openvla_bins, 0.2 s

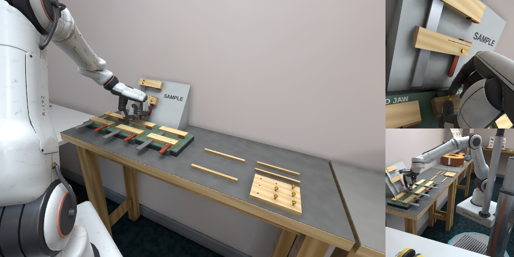R -262 -41 882, 2 89 45, 90 -21 38, 4, tips 25 49 155, 25 85 157, 9 63 98, -14 58 89, -31 56 80. Base. Camera 392, 6 -91 -42

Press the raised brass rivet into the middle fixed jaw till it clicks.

128 121 124 128 128 128 9 128 128 128 128 128 128 128 129 131 128 128 129 128 129 129 128 128 128
